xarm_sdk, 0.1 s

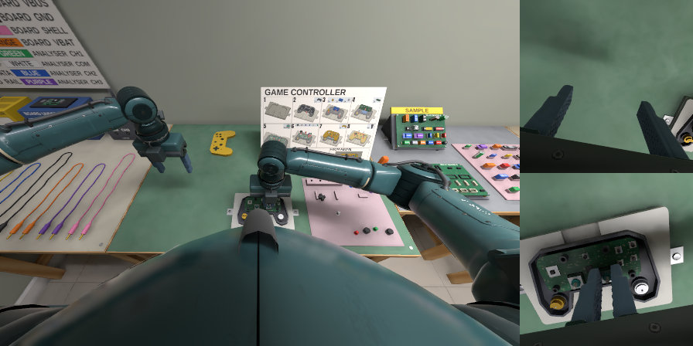R 374 -31 43, 0 0 -100, -1 -100 0, 12. L 447 256 129, 0 0 -100, -1 -100 0, 75. Base. Head 0 52. Camera 105 0 536, 62 0 -78, -1 -100 0
right.set_servo_cartesian([373.7, -30.8, 43.5, -180.0, 0.1, -0.6])
right.set_gripper_position(95)
left.set_servo_cartesian([446.9, 256.4, 129.0, 179.9, -0.1, -0.6])
left.set_gripper_position(581)
base.move(0.0, 0.0, 0.0)
head.move(-0.3, 51.6)

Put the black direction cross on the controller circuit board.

right.set_servo_cartesian([373.7, -31.8, 52.5, -180.0, 0.0, -0.6])
left.set_servo_cartesian([447.0, 256.4, 128.8, 179.9, -0.1, -0.6])
